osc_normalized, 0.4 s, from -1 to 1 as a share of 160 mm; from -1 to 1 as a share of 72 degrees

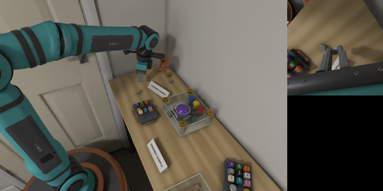R 565 125 62, -16 13 -98, 65 76 0, 16. Camera 212 -483 632, 36 61 -70, 82 -57 -7

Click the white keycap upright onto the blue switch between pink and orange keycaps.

[-0.111, -0.323, 0.046, 0.003, 0.000, 0.594, 0.99]
